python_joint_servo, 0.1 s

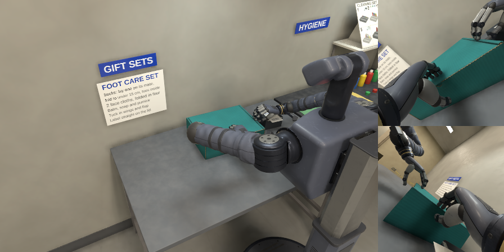R joints 71 37 -117 48 -152 -76 -135, 598 -178 902, 20 78 -60, 4 60 80, 20, tips 15 29 124, 22 65 126, 4 65 125, -12 65 122, -27 67 109. L joints 77 22 -116 115 -1 -87 112, 516 20 897, 48 -4 -88, -88 7 -48, 69, tips 15 -5 124, 21 -89 125, 4 -89 126, -13 -89 122, -27 -91 108. Torso joints 719. Base. Camera -423 731 1809, 74 -33 -58, -43 -90 -3
right.servo_j([1.244, 0.654, -2.047, 0.834, -2.648, -1.319, -2.356])
right.gripper.move(0.020)
right.move_thumb(0.015, 0.029, 0.124)
right.move_index(0.022, 0.065, 0.126)
right.move_middle(0.004, 0.065, 0.125)
right.move_ring(-0.012, 0.065, 0.122)
right.move_little(-0.027, 0.067, 0.109)
left.servo_j([1.338, 0.387, -2.023, 2.014, -0.015, -1.517, 1.958])
left.gripper.move(0.069)
left.move_thumb(0.015, -0.005, 0.124)
left.move_index(0.021, -0.089, 0.125)
left.move_middle(0.004, -0.089, 0.126)
left.move_ring(-0.013, -0.089, 0.122)
left.move_little(-0.027, -0.091, 0.108)
torso.move(0.719)
base.move(0.000, 0.000, 0.000)

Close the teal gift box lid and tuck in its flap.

right.servo_j([1.233, 0.642, -2.054, 0.812, -2.655, -1.318, -2.352])
right.gripper.move(0.005)
right.move_thumb(0.015, 0.029, 0.125)
right.move_index(0.021, 0.060, 0.124)
right.move_middle(0.004, 0.053, 0.121)
right.move_ring(-0.012, 0.064, 0.122)
right.move_little(-0.028, 0.067, 0.109)
left.servo_j([1.337, 0.386, -2.022, 2.006, -0.011, -1.509, 1.957])
left.move_thumb(0.015, -0.004, 0.124)
left.move_middle(0.004, -0.088, 0.126)
